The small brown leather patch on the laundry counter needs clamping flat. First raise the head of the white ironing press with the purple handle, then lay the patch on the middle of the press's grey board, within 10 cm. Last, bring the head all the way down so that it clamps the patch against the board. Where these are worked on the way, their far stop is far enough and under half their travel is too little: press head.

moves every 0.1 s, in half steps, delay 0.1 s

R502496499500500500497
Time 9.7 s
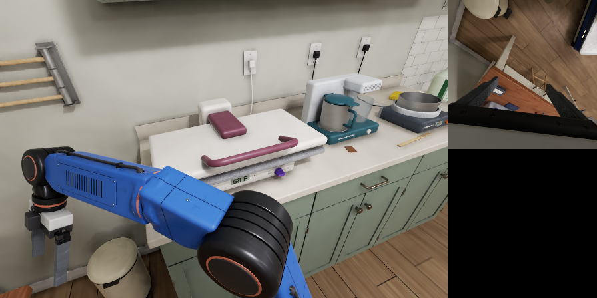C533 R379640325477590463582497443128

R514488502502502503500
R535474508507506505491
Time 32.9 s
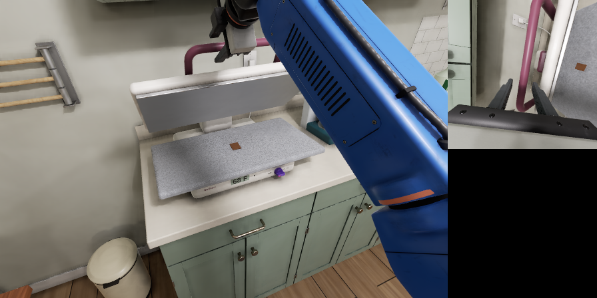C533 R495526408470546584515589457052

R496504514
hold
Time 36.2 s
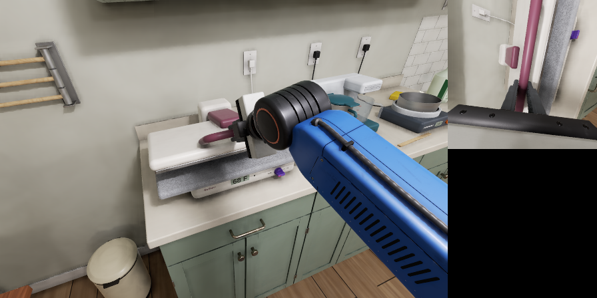C533 R505582381472555579518584449021

R504554489
R502538493493500498500
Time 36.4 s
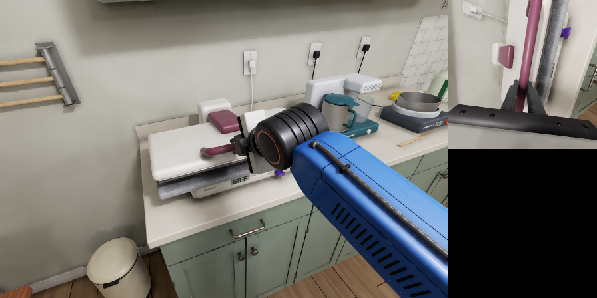C533 R505590379472556578519583447022

R502524496
R502514496
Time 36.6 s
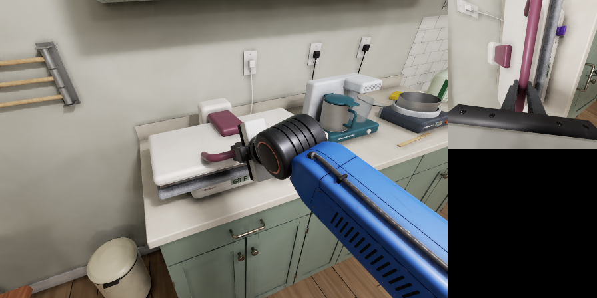C533 R505593379472557577519582446022

R500508497
R500508497
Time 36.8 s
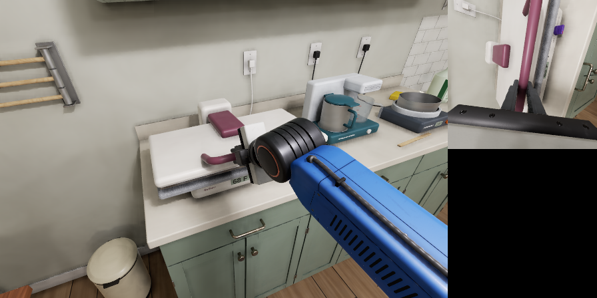C533 R505595379472557577519582446022

R500508497496500498500
R500510497
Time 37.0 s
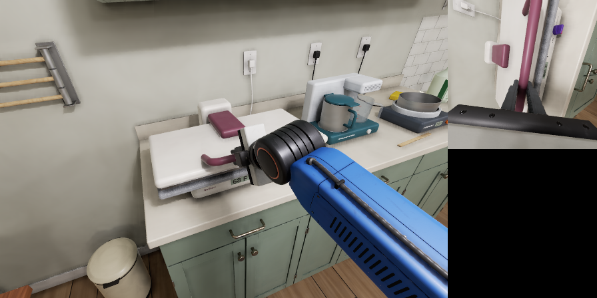C533 R505595379472557577519582446022

hold
hold
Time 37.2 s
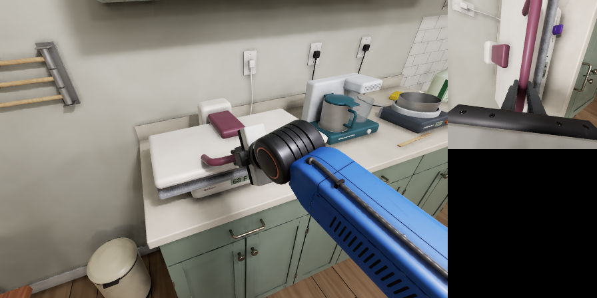C533 R505595379472558577519582446022

R502496499500500500500
hold
hold
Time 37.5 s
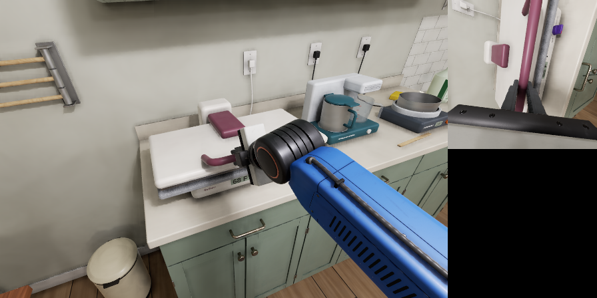C533 R505595379472558577520582446022

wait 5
R502496499500500500532
hold
hold
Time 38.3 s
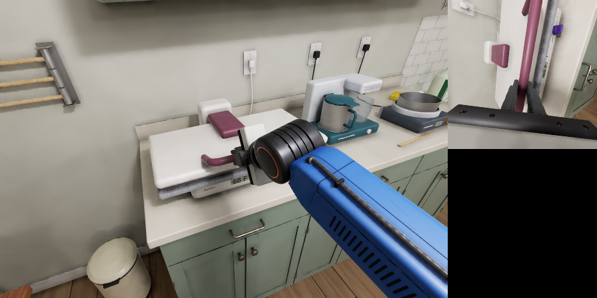C533 R505595379472558577520582446022

hold
hold
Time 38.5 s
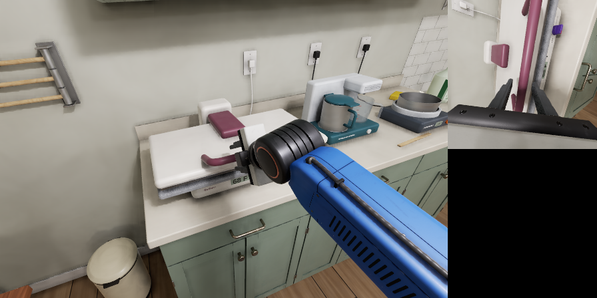C533 R506595379472558577520582446054

hold
R502494493500500500505
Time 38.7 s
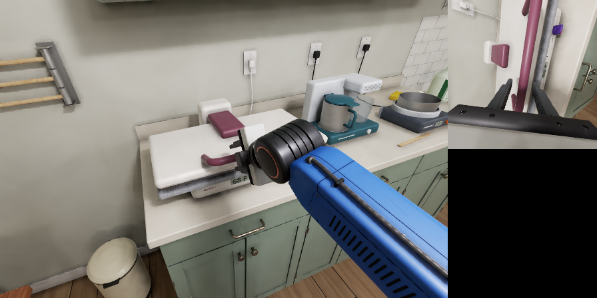C533 R506595379473558577520582446054

R509486475497500500500
R517474456497500500508
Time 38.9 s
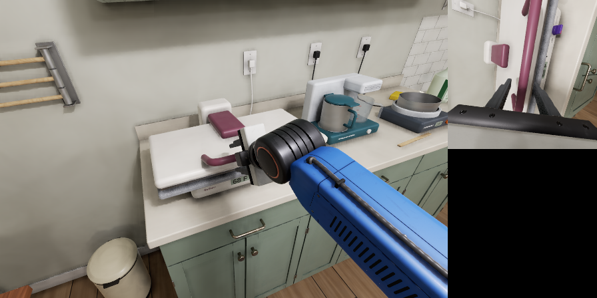C533 R506595378473558577520581445059

R523456441
R525444432500500500506
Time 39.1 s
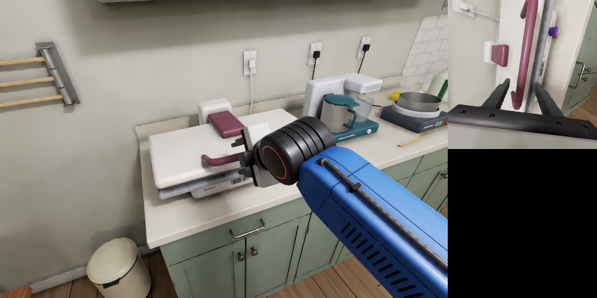C533 R508590371473559576520581445067

R525444432
R524450440500500500503
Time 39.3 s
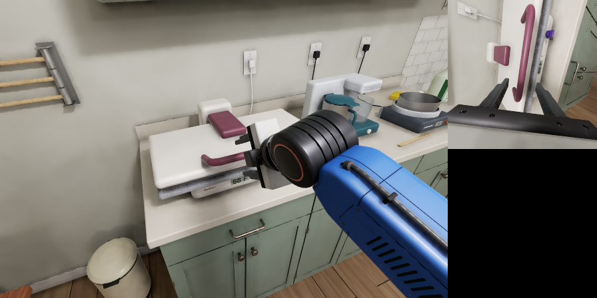C533 R511584363473559576520581445073

R518460452
R514470466
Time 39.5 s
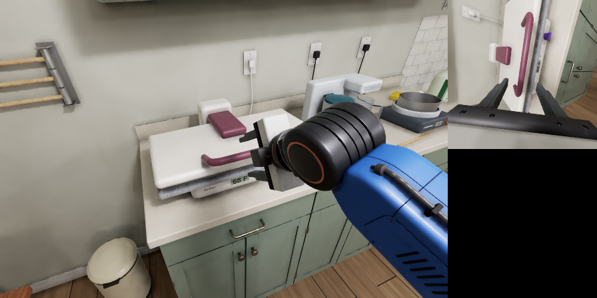C533 R513580358473559576520581445076

R508484481
hold
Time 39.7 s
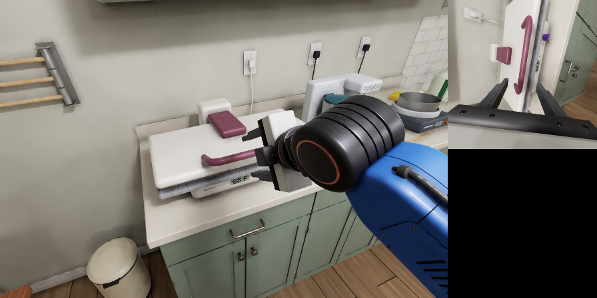C533 R514578356473559576520581445076

hold
hold
hold
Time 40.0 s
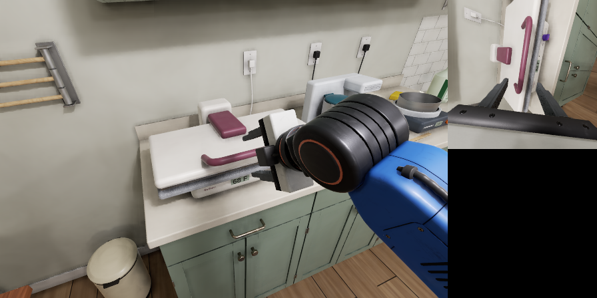C533 R514578356473559576520581445076

hold
R500498500
R500500503
hold
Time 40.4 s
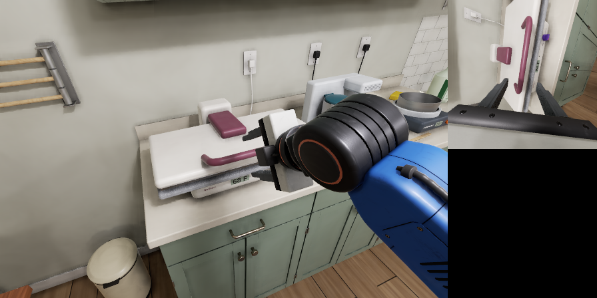C533 R514578356473559576520581445076

R502496499
hold
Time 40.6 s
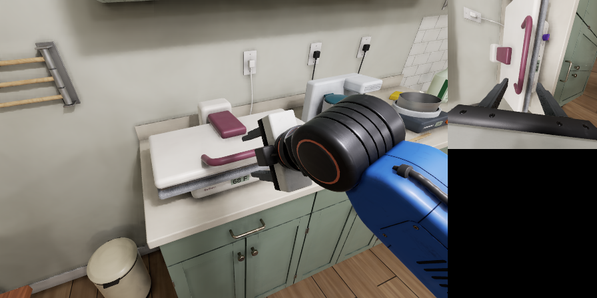C533 R514579356473559576520581445076

hold
hold
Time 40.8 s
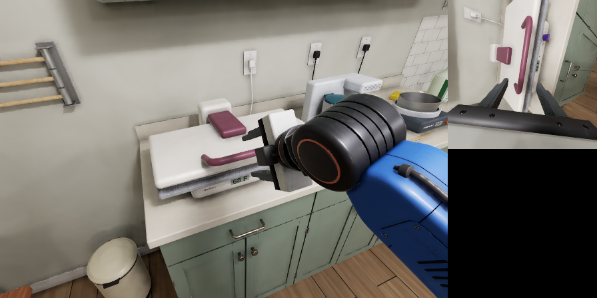C533 R514578356473559576520581445076

hold
hold
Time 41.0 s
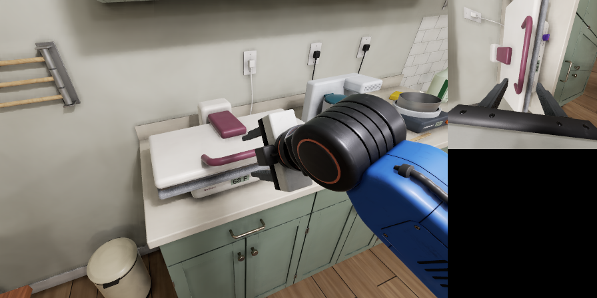C533 R514578356473559576520581445076

hold
hold
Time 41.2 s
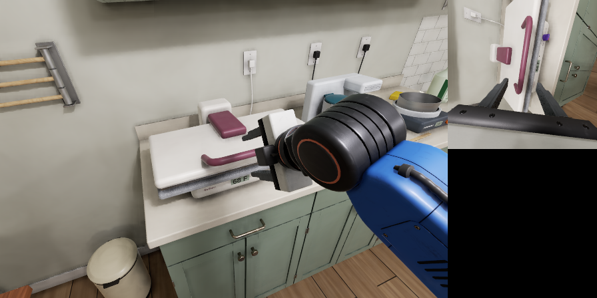C533 R514578356473559576520581445076

hold
hold
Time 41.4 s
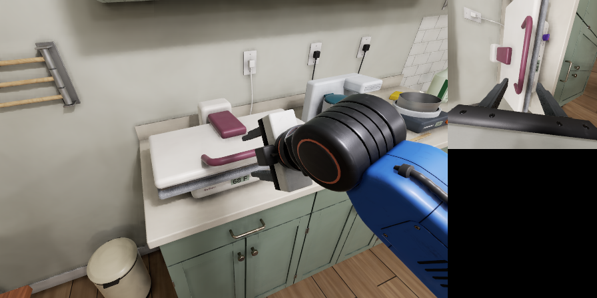C533 R514578356473559576520581445076

done
